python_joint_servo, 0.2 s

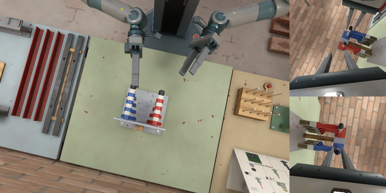R joints -2 33 -61 136 -66 -59 -18, 458 -89 245, 98 19 1, -1 0 100, 32. L joints -20 37 -53 135 -98 -42 34, 370 95 254, 92 -33 18, 0 -49 -87, 50. Torso joints 846. Base. Camera 594 -15 1166, -10 -3 -99, -22 98 -1
right.servo_j([-0.027, 0.568, -1.057, 2.372, -1.154, -1.025, -0.319])
right.gripper.move(0.032)
left.servo_j([-0.341, 0.650, -0.931, 2.354, -1.705, -0.737, 0.596])
left.gripper.move(0.050)
torso.move(0.846)
base.move(0.000, 0.000, 0.000)

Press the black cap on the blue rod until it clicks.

right.servo_j([-0.067, 0.593, -1.074, 2.386, -1.206, -1.003, -0.289])
right.gripper.move(0.050)
